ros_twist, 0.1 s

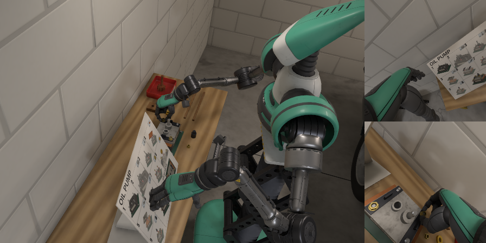R 469 -145 85, 0 0 -100, 100 3 0, 3, tips 13 35 123, 16 61 124, 7 44 65, -10 41 58, -21 41 53. L 372 466 342, 0 0 -100, -100 0 0, 96, tips 15 12 123, 21 -106 124, 4 -106 125, -13 -107 122, -28 -104 102. Base. Camera 390 1023 1132, 0 -74 -67, -99 -9 11

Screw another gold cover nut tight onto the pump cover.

right_twist: {linear: {x: -0.002, y: 0.000, z: 0.004}, angular: {x: 0.01, y: 0.00, z: 1.77}}
right_gripper: {position: 0.006}
right_thumb: {thumb_x: 0.005, thumb_y: -0.009, thumb_z: 0.004}
right_index: {index_x: 0.002, index_y: 0.011, index_z: 0.010}
right_middle: {middle_x: 0.000, middle_y: 0.004, middle_z: 0.019}
right_ring: {ring_x: 0.000, ring_y: -0.001, ring_z: 0.017}
right_little: {little_x: 0.004, little_y: -0.004, little_z: 0.009}
left_twist: {linear: {x: 0.000, y: 0.000, z: 0.000}, angular: {x: 0.00, y: 0.00, z: 0.00}}
left_gripper: {position: 0.096}
left_thumb: {thumb_x: 0.000, thumb_y: 0.000, thumb_z: 0.000}
left_index: {index_x: 0.000, index_y: 0.000, index_z: 0.000}
left_middle: {middle_x: 0.000, middle_y: 0.000, middle_z: 0.000}
left_ring: {ring_x: 0.000, ring_y: 0.000, ring_z: 0.000}
left_little: {little_x: 0.000, little_y: 0.000, little_z: 0.000}
cmd_vel: {linear: {x: 0.000, y: 0.000}, angular: {z: 0.00}}
